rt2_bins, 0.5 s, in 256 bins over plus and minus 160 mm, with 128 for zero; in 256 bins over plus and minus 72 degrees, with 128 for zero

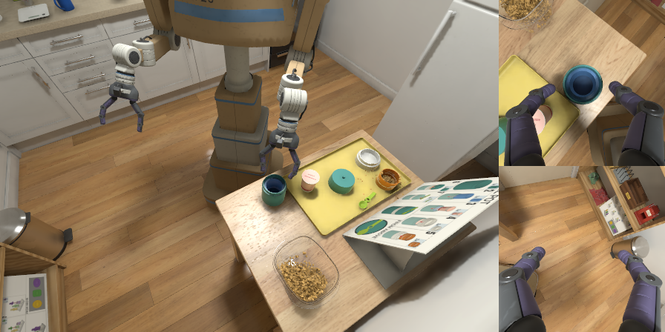R 380 -340 208, 61 -13 -78, 19 -93 31, 106, tips 0 -62 146, 0 61 147. L 427 241 154, 50 -5 -86, -10 -100 0, 77, tips 0 47 146, 0 -47 146. Base. Camera 871 262 805, -56 -15 -82, -23 97 -2

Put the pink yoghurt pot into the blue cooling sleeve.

0 128 128 128 128 128 128 40 128 128 128 128 128 128 103 158 127 128 131 139 90 128 129 128 128 126 128 128 128 128
